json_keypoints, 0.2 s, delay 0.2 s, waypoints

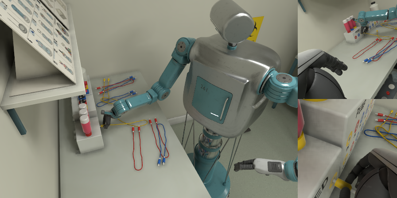R 514 -419 45, 50 -1 -86, -38 -90 -21, 1, tips 18 35 106, 18 58 108, 6 43 68. L 292 327 250, -18 -34 -92, -64 75 -15, 96, tips 15 12 123, 21 -106 124, 4 -106 125. Base. Camera 884 410 978, -51 -58 -64, -75 66 0
{"right": {"points": [453.5, -417.1, 149.1, 517.7, -409.1, 47.5, 509.7, -428.0, 43.2], "thumb": [17.7, 34.6, 105.7], "index": [18.3, 57.9, 107.9], "middle": [6.4, 43.4, 68.3]}, "left": {"points": [313.1, 367.5, 361.4, 254.5, 370.9, 241.7, 328.6, 283.4, 259.1], "thumb": [15.2, 12.0, 123.1], "index": [21.2, -105.7, 124.2], "middle": [4.1, -106.2, 125.3]}, "base": [0.0, 0.0, 0.000]}

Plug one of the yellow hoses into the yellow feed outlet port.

{"right": {"points": [463.1, -420.7, 154.5, 523.0, -409.2, 50.6, 515.6, -428.2, 46.4], "thumb": [21.7, 61.7, 86.7], "index": [24.3, 31.9, 86.9], "middle": [6.4, 44.0, 64.4]}, "left": {"points": [313.5, 367.1, 361.1, 254.4, 370.3, 241.7, 329.7, 283.7, 258.5]}, "base": [-0.5, 0.1, 0.000]}
